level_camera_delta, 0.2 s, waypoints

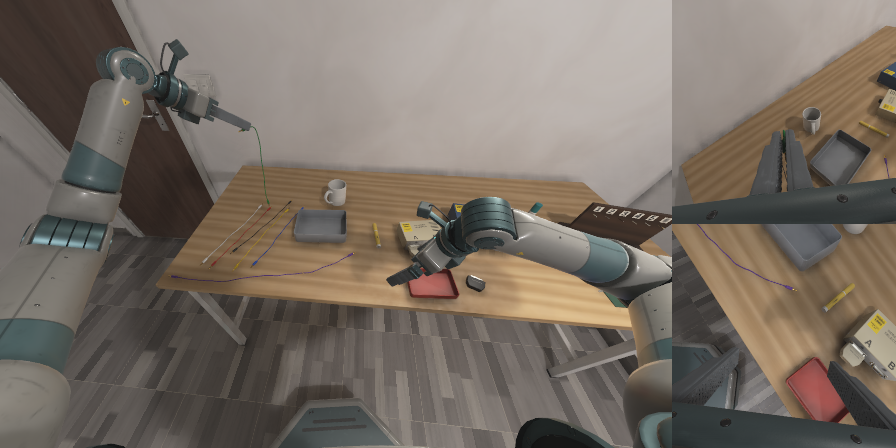R 193 503 344, -22 92 31, 73 -6 68, 128. L -266 258 659, 50 62 61, 76 1 -65, 6. Base. Camera 672, 0 71 70, 100 0 0

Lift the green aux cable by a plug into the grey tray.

R500500500500500500500 L563500468500503499494 B500500500
